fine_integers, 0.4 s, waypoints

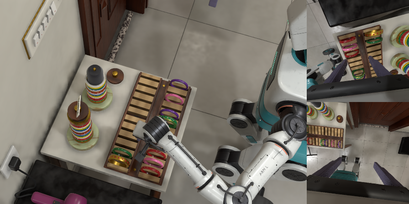R 408 -109 397, 0 0 -100, 0 -100 0, 128. L 450 373 109, 6 -22 -97, 100 -6 7, 87. Base. Camera 337 941 1531, 10 -45 -89, -94 -33 6
40799,-10860,39731,-31399,4,-8,12800,44962,37341,10897,21436,20041,-1645,8697,0,0,0

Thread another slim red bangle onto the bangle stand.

40807,-10867,39727,-31410,5,-13,12800,43031,39145,9864,20053,20637,-3408,8697,-54,0,3
